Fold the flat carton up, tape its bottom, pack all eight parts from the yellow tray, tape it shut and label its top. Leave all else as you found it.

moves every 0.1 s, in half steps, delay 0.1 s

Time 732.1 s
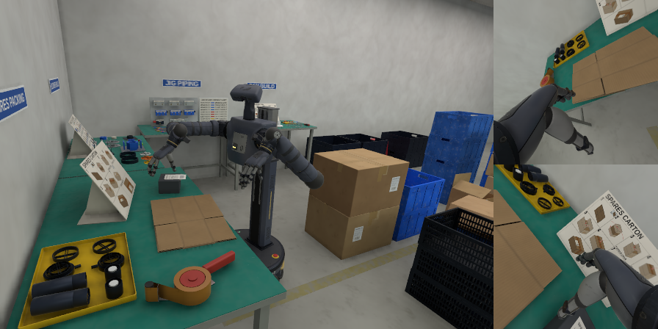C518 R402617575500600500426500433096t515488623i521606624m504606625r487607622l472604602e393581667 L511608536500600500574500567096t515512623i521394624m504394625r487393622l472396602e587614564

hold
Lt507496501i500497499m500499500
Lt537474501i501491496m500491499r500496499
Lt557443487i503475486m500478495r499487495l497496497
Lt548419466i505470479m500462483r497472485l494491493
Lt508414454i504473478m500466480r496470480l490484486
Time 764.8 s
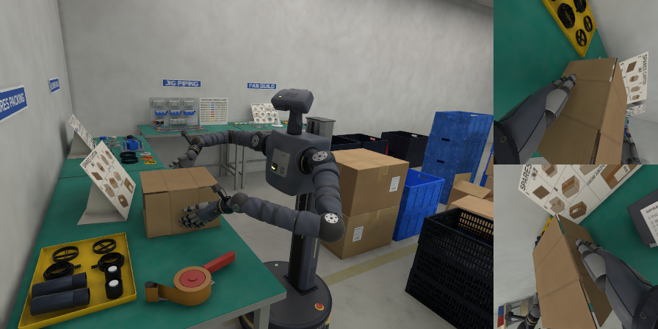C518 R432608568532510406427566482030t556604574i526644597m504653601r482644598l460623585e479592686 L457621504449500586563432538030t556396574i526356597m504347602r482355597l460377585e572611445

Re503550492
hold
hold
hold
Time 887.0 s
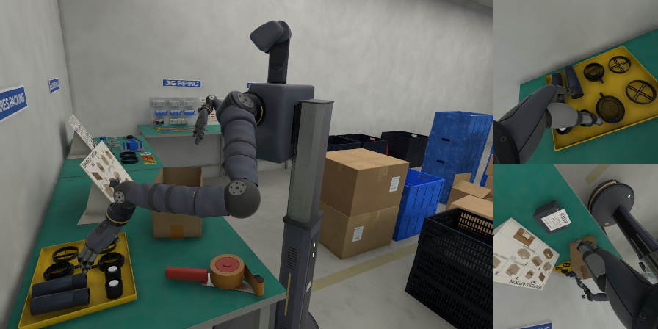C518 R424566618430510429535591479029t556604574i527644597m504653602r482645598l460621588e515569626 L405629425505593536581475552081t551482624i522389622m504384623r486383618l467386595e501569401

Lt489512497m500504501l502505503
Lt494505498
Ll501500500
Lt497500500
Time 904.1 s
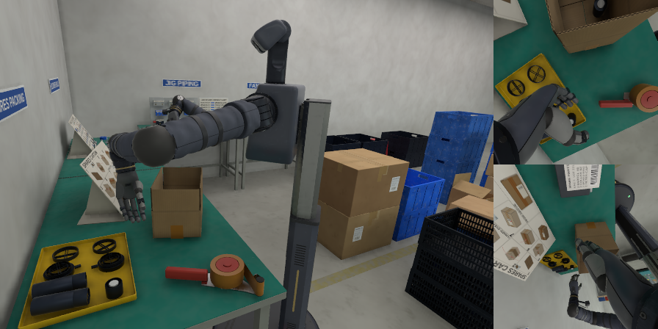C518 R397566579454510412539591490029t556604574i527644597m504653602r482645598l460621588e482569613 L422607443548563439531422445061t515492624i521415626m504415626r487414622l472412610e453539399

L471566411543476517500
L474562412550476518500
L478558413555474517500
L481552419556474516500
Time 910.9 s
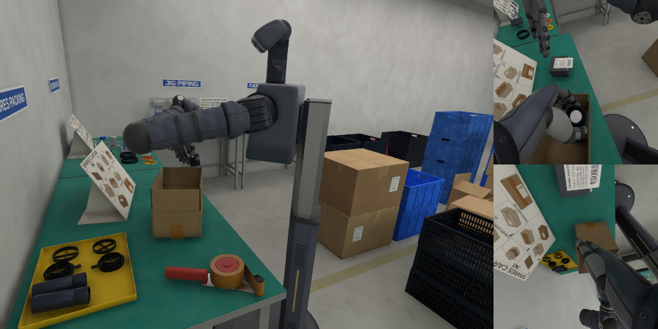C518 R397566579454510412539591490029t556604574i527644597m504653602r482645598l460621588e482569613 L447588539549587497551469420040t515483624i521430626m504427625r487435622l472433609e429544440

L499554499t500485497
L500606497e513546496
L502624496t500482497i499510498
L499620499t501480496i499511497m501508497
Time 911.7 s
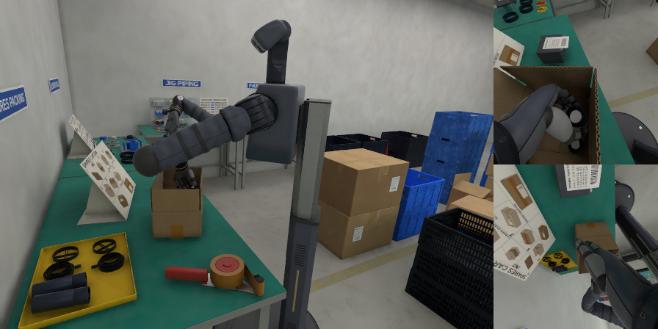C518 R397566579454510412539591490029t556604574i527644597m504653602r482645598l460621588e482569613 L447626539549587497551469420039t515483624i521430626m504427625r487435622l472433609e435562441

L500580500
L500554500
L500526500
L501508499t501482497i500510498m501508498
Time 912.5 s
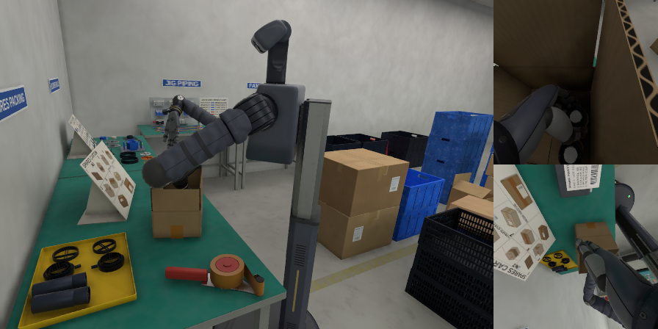C518 R397566579454510412539591490029t556604574i527644597m504653602r482645598l460621588e482569613 L447646539549587497551469420040t515483625i521430626m504427625r487435622l472433609e439570444

Lt500492499i500504499m500504499
Lt500500499i500500501m500501500
Lt500501500i500498500m500498500r500498500l500498500
Lt500502500i500497500m500497500r500497500l500497500
Lt500503500i500496499m500496500r500495500l500495500
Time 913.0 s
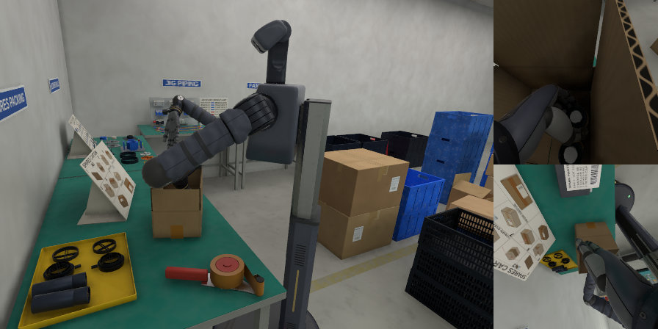C518 R397566579454510412539591490029t556604574i527644597m504653602r482645598l460621588e482569613 L447645539549587497551469420044t515485624i521428626m504425626r487434622l472432609e439570444

Lt500506500i500490500m500493500r500488500l500488500
Lt500504500i500491500m500493500r500487500l500486500
Lr500489500l501489500
hold
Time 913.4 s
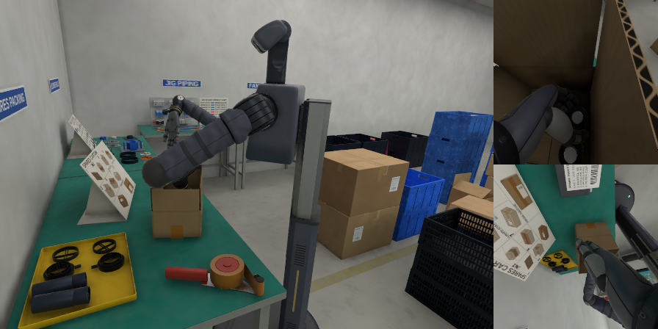C518 R397566579454510412539591490029t556604574i527644597m504653602r482645598l460621588e482569613 L447645539549587497551469420057t515490624i522418626m504418626r487420622l472418609e439570444

Lt500499500
L500484500
L500458500
L500428500
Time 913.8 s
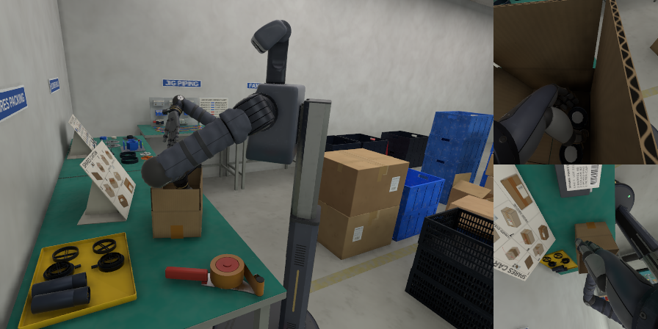C518 R397566579454510412539591490029t556604574i527644597m504653602r482645598l460621588e482569613 L447643539549587498551469420057t515489624i522417626m504417626r487417622l473415609e438570443

L500404500e478452488
L500390500
L501386501
L500386500
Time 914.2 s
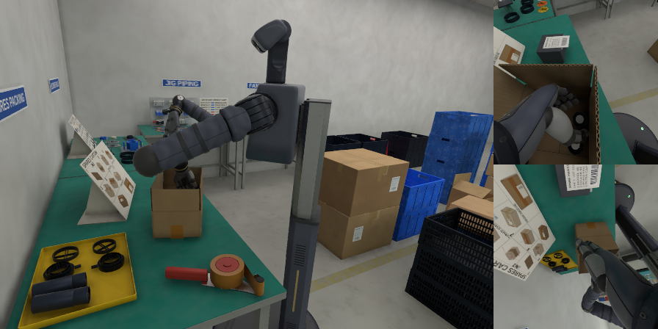C518 R397566579454510412539591490029t556604574i527644597m504653602r482645598l460621588e482569613 L447621539549587498551470420057t515489624i522417626m504417626r487417622l473415609e434561440

L499384499
L492390488500502500500e485442487
L477402472503504500500e494446470
L456428456507506499500e507460446
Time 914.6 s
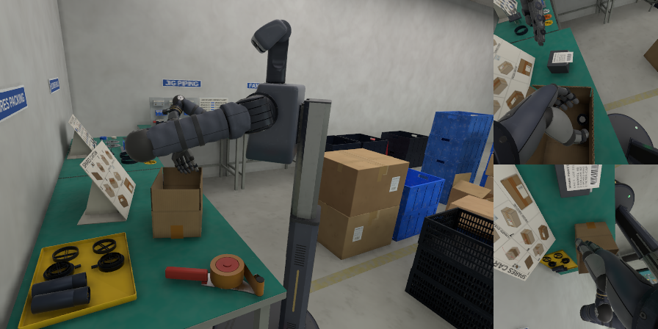C518 R397566579454510412539591490029t556604574i527644597m504653602r482645598l460621588e482569613 L446596537548588498551470419057t515489624i522417626m504417626r487417622l473415609e431549438

L434458439513508499500
L420482424516510499500
L416498417514508503500
L420508416511506506500
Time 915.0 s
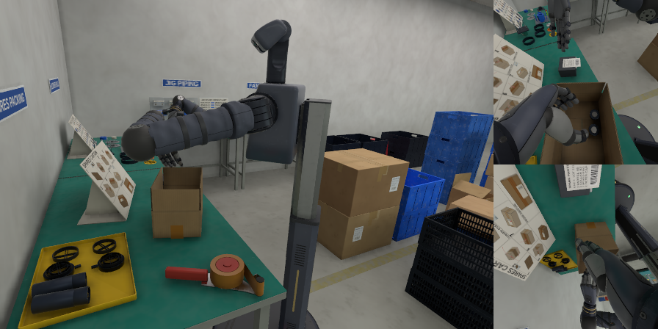C518 R397566579454510412539591490029t556604574i527644597m504653602r482645598l460621588e482569613 L431588523548588503546478414057t515489624i522417626m504417626r487417622l473415609e435543423

L427516414508504509500
L433524412505500511500
L436532409503498511500
L443540408500498514500e534496460
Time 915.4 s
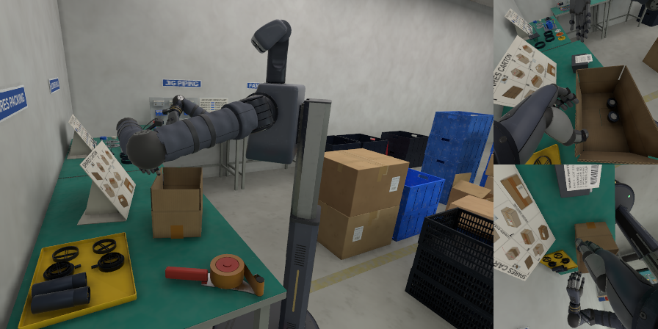C518 R397566579454510412539591490029t556604574i527644597m504653602r482645598l460621588e482569613 L414592503542591508546487412057t515489624i522417626m504417626r487417622l473415609e444544410

L450546409498496516500e534496463
L457552408495494515500e536498463
L463556408494492517500e535498467
L469562411491492517500e536500469
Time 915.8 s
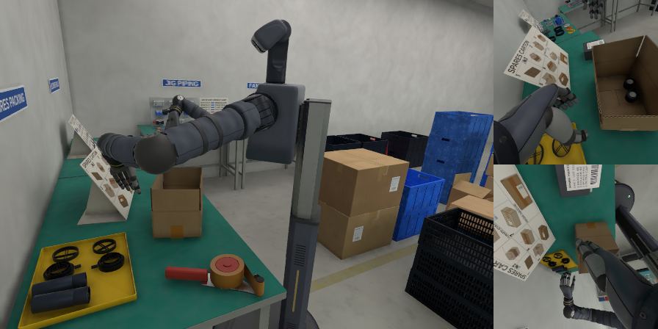C518 R397566579454510412539591490029t556604574i527644597m504653602r482645598l460621588e482569613 L403603483531595508550491414057t515489624i522417626m504417626r487417622l473415609e452544401

L476566413490492518500e532498473
L481570413487490518500
L488574415485490517500
L493576416485490517500
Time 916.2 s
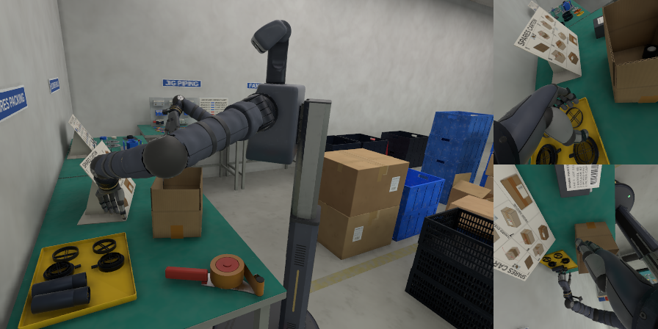C518 R397566579454510412539591490029t556604574i527644597m504653602r482645598l460621588e482569613 L397618462518598501557490419057t515489624i522417626m504417626r487417622l473415609e459543395

L497578418485488517500
L500560439487492512500
L501528472
L500504494
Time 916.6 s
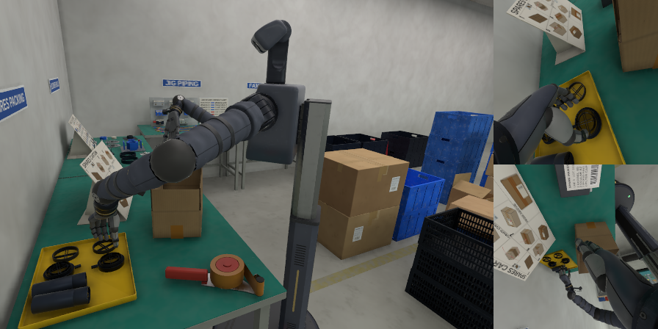C518 R397566579454510412539591490029t556604574i527644597m504653602r482645598l460621588e482569613 L397632448509599493563489423057t515489624i522417626m504417626r487417622l473415609e464545392

hold
hold
hold
L500504500500498500500t500504500i499496500m500496500r500496500l500496500
L500510500t500512500i499487500m500488500r500487500l500489497
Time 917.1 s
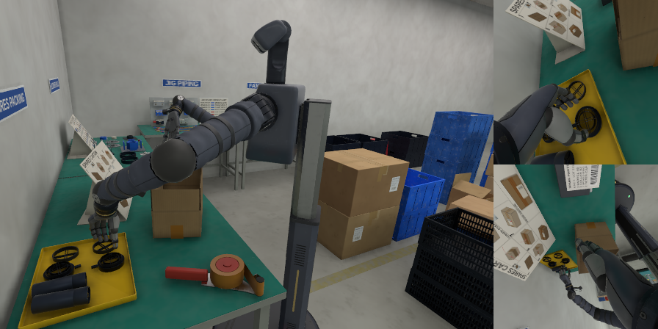C518 R397566579454510412539591490029t556604574i527644597m504653602r482645598l460621588e482569613 L397633447508599492563489423057t515489624i522417626m504417626r487417622l473415609e464545392

L500512500t500520499i500483500m500481499r500480500l499484494
L500512500t500516499i500488500
L500512500i500492499m500492500
L500512500
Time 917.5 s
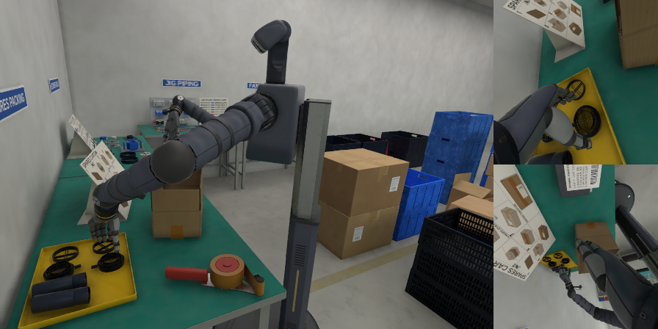C518 R397566579454510412539591490029t556604574i527644597m504653602r482645598l460621588e482569613 L396635447508599492564488424089t515505624i521401626m504401625r487400622l472402606e464546392

L500512500
L500512500
L500512500
L500512500
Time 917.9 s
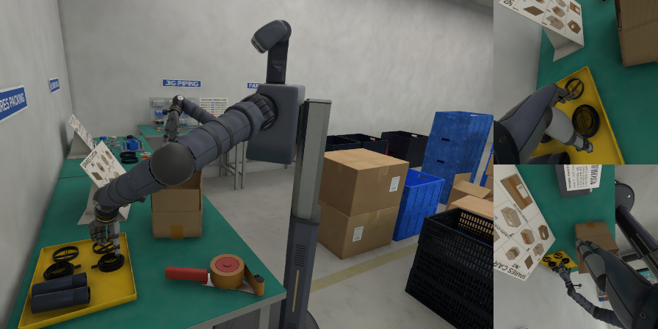C518 R397566579454510412539591490029t556604574i527644597m504653602r482645598l460621588e482569613 L396638447508599492564489424096t515510623i521397625m504396626r487396622l472398603e463547393

L500510500
L499512499
L500518497
L501526499500498500500
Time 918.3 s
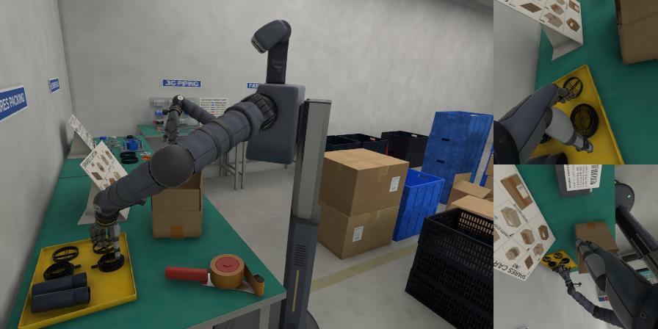C518 R397566579454510412539591490029t556604574i527644597m504653602r482645598l460621588e482569613 L396641447508599492564489424096t515510623i521397625m504397626r487396622l472398603e463548394

L501536501
L500538500
L500524500
L500508500
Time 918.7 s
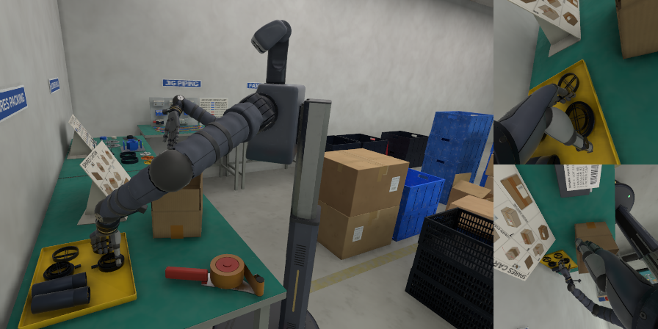C518 R397566579454510412539591490029t556604574i527644597m504653602r482645598l460621588e482569613 L396648447508599492565488425096t515510623i521397625m504397626r487396622l472398603e461552396

hold
hold
hold
hold
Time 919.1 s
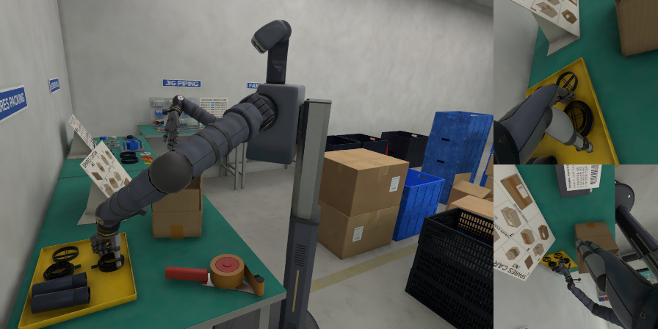C518 R397566579454510412539591490029t556604574i527644597m504653602r482645598l460621588e482569613 L396649447508599492565488425096t515510623i521397625m504397626r487396622l472398603e461553397

Lt500492501i500504501m500504500r500504500l501504502
hold
Lt500493501m500504500r500504500
Lt500495500i500498499m500504500r500504500l500502501
Lm500504500r500504500l500502501
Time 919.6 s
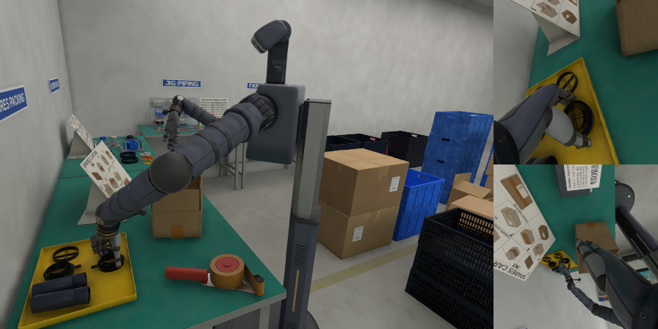C518 R397566579454510412539591490029t556604574i527644597m504653602r482645598l460621588e482569613 L396649447508599492565489425085t515502625i521404627m504400626r487400622l472401605e461553397

Lt500497500i500494499m500504500r500504500l500502501
Lt500496500i500492498m500504500r500505500l500503501
Lt500496500m500504500r500505500l500503501
Lt500496500m500504500r500505500l500502501
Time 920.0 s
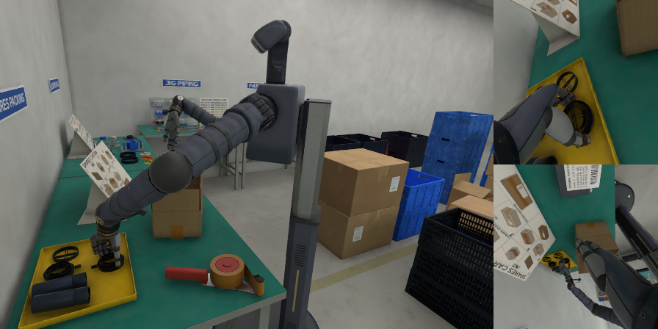C518 R397566579454510412539591490029t556604574i527644597m504653602r482645598l460621588e482569613 L396649447508599492565488425080t515498625i521399626m504406626r487406622l472404607e461553397

Lt500494500i500504501m500502500r500499500
Lt501478499i500512503m500505499
Lt500486500i500508502m500504500
L500482500t500486500i500506501m500507500r500502500l500502501
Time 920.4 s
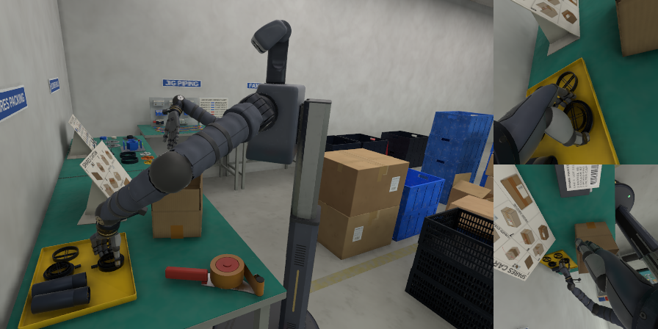C518 R397566579454510412539591490029t556604574i527644597m504653602r482645598l460621588e482569613 L396649446508599492565488425073t515492625i521402627m504406625r487407622l472406607e461553397

L501450501500502500500t500487499i500505500m501511500
L507422513500504500500t500486499e511458479
L516408529497508500500t500484498i500505500m501511499e509454480
L521400540494512500500t500482498i500505500m500512499r500502500e508460485
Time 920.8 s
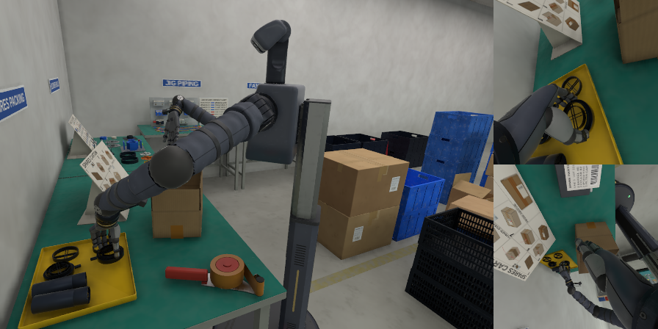C518 R397566579454510412539591490029t556604574i527644597m504653602r482645598l460621588e482569613 L396642447508599491564488424069t516490625i521407627m504406625r487408622l472408608e463547394

R501500501 L523400545494514497500t500481497i500506500l500501500e506468489
L524400546494518497500t500479497i500507500m500513499r500503500e502472493
L527400549494520497500t499478497i499508500l500501500
L530404555494520497500t499476496i499509500m501515499r501503500l500501501
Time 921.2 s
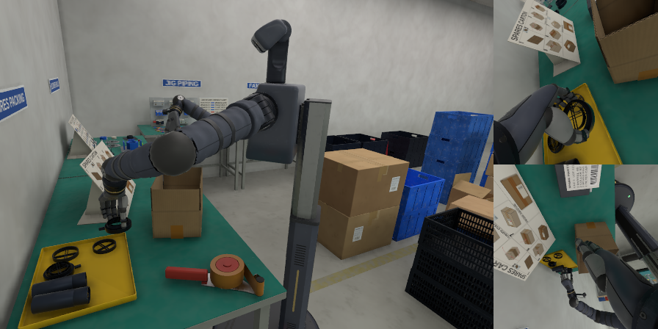C518 R398566579454510412539591490029t556604574i527644597m504653602r482645598l460621588e482569613 L402617457507599486554485418068t516490625i521408626m503406625r487408622l473409608e464539391

L534408559494524497500t500474496i499510501r501503500
L538416566493528496500t500473496i500511501m501516499l500502501
L543426575493530496500t500472495r501504500
L550442582495530494500t500470494i499512500
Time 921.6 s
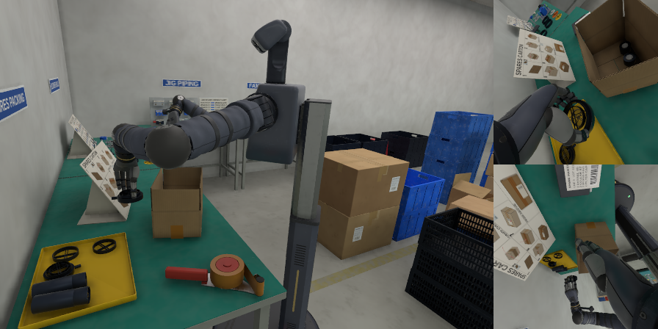C518 R398566579454510412539591490029t556604574i527644597m504653602r482645598l460621588e482569613 L409596469505598480538480410067t516490625i521408626m503406625r487409622l472410609e460537393

L555460588495530494500
L558478594496530496500t500468493i499513500m501517498e440506556
L561494597496530496500t500467493i499514500m501518498
L561508597496528496500t500466492r500504500
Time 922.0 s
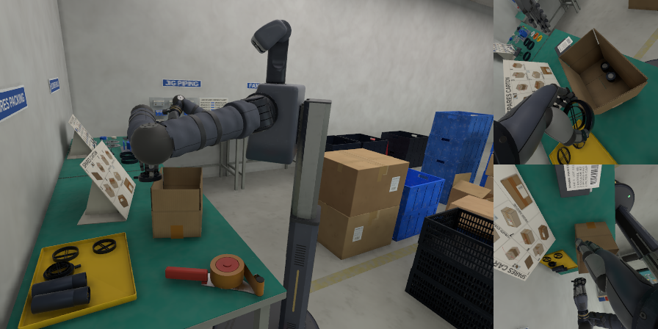C518 R397566579454510412539591490029t556604574i527644597m504653602r482645598l460621588e482569613 L421587489503597475516475405067t516489624i521409626m503406625r487409622l472411609e448538403

L560518595499526496500t500465492i499515500
L546516572499520496500t500464491i499516500m501519498r501505500
L522508532t501463491
L505502506t501462491i499517500
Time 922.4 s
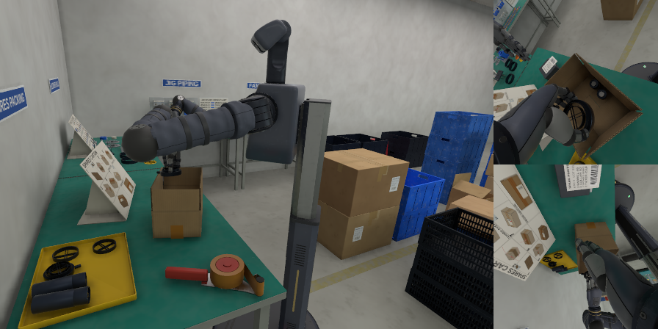C518 R397566579454510412539591490029t556604574i527644597m504653602r482645598l460621588e482569613 L433589508501596472496472404067t516489624i521409626m503406625r487409622l472411609e437543420

Lt501461490i499518500m501520498
Lt501459489
hold
L500508500t501458488i499520499m501521497r501506500
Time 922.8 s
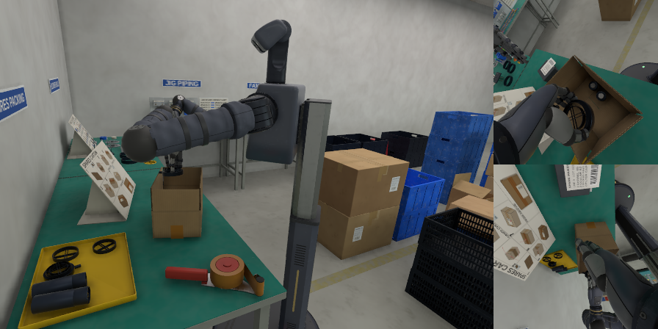C518 R398566579454510412539591490029t556604574i527644597m504653602r482645598l460621588e482569614 L434590509501596472496472404066t516489624i521409626m503406625r487409621l472411609e436543421

L500550500t501457487
L500598497
L499616496e514544498
L500618497e514542503
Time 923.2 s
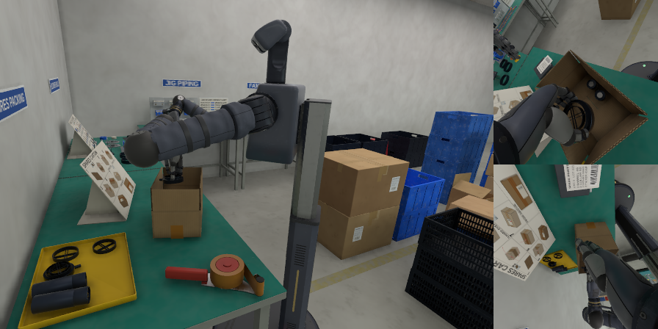C518 R398566579454510412539591490029t556604574i527644597m504653602r482645598l460621588e482569614 L434601509502596472496472404066t516489624i521409626m503407625r487409621l472411609e438548420

L500616500e514546509
L501614501
L501610499
L501600499
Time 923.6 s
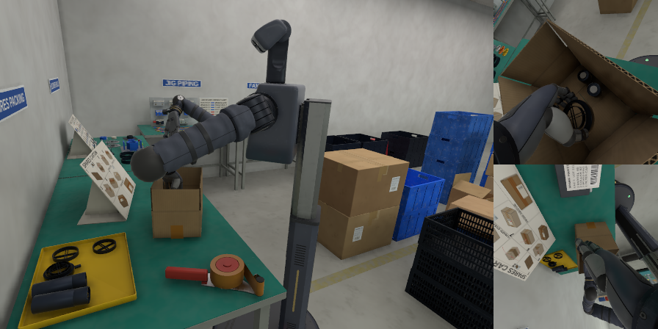C518 R397566579454510412539591490029t556604574i527644597m504653602r482645598l460621588e482569613 L434627509502596472496472404066t516489624i521409626m503407625r487409621l472411609e441558422

L500578500
L500552500
L500526500
hold
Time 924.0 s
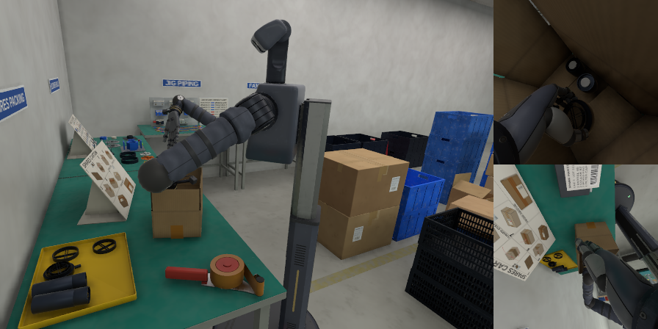C518 R397566579454510412539591490029t556604574i527644597m504653602r482645598l460621588e482569613 L434645508502596472496472404066t516489624i521409626m503407625r487409621l472411609e443566425

hold
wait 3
L500498500
hold
L499498499
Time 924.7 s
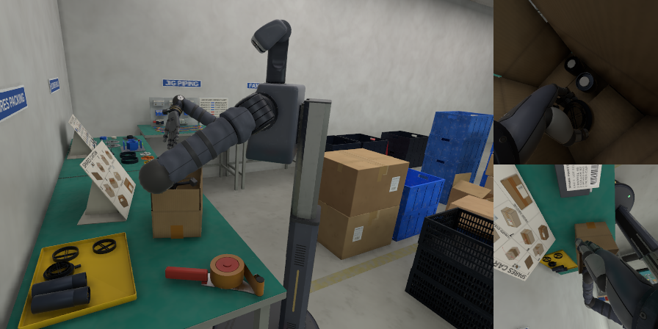C518 R397566579454510412539591490029t556604574i527644597m504653602r482645598l460621588e482569613 L434646509501596472496472404066t516489624i521409626m503407625r487409621l472411609e444567425

hold
hold
Lt500466493i499515501m501516499r501505500
Lt500488499i499505500m500506500r500502500
Lt500501500i500499500m500499500r500499500l500499500
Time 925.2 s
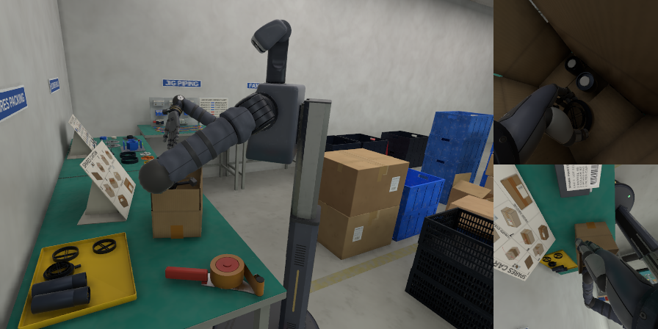C518 R397566579454510412539591490029t556604574i527644597m504653602r482645598l460621588e482569613 L434646508501596472496472404066t516489624i521409626m504406625r487409621l472411609e444567425

Lt500502500i500498500m500498500r500498500l500498499
Lt500502500i500497500m500497500r500496500l500496499
Lt500503499i500496500m500496500r500495500l500495498
Lt500516499i500493500m500490500r500491500l500490496
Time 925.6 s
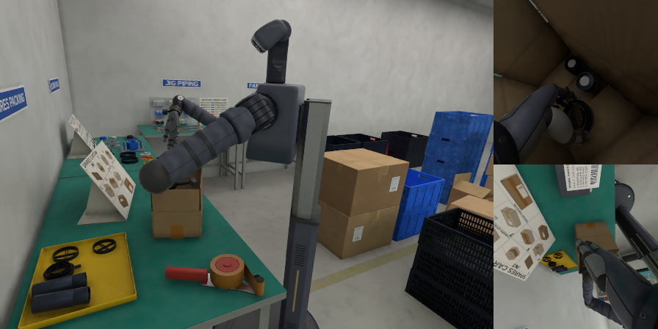C518 R397566579454510412539591490029t556604574i527644597m504653602r482645598l460621588e482569613 L434646508501596472496472404072t516492624i521406626m503404625r487407622l473412609e444567425

Lt500517499i500492499r500489500
Lt500512500i500493498m501494500r500494500l499493497
Lt500503500i500497499m501500500r501500500l499495498
L501494501i500499500m500503500l499496498
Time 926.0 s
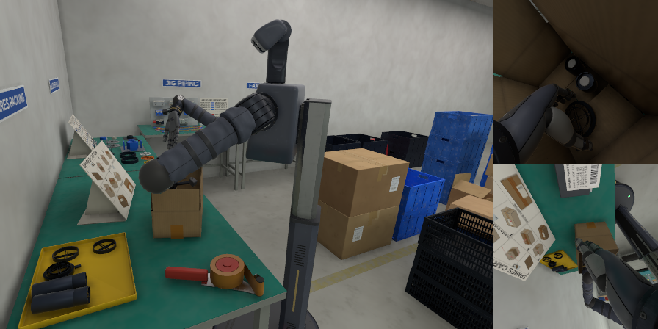C518 R397566579454510412539591490029t556604574i527644597m504653602r482645598l460621588e482569613 L434646508501596472496472404096t515509624i521398626m504394625r487395622l473403606e444567425

L500470500i500501500m500504500r500502500
L500440500i500501500m500503500
L500412500e485458484
L500392500
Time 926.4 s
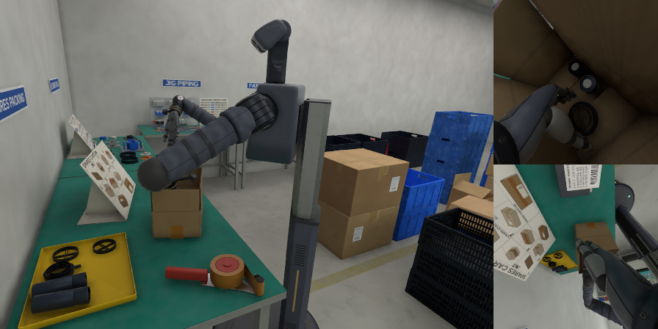C518 R397566579454510412539591490029t556604574i527644597m504653602r482645598l460621588e482569613 L434639509501596472496472404095t516508624i521399626m504398625r487398622l472399604e443564424

L500382500
L500380500
L497380497
L493384493
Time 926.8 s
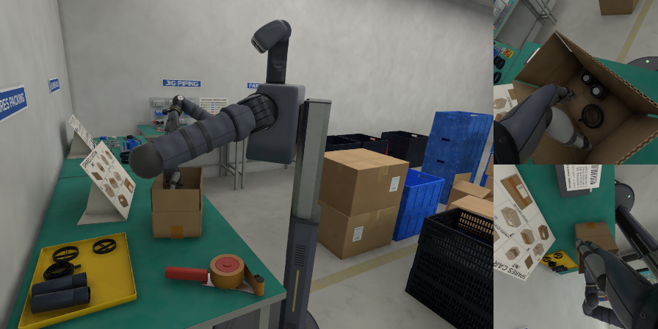C518 R397566579454510412539591490029t556604574i527644597m504653602r482645598l460621588e482569613 L433617509501596472496473404095t516508624i521399625m504398625r487398622l472399604e440553420

L475402477501494499500
L453426459504488499500e514456459
L428460441510476499500
L410492428514466498500
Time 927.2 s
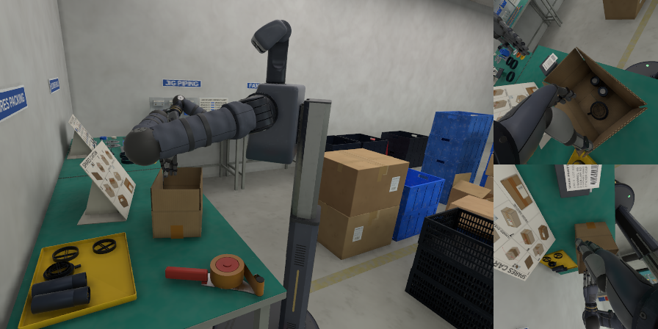C518 R398566579454510412539591490029t556604574i527644597m504653602r482645598l460621588e482569614 L428592504502597474500474403095t516508624i521398625m504398625r487398622l472399604e440543415

L405514422513460496500
L406522421510456499500
L412532424510454502500
L417542424510456502500
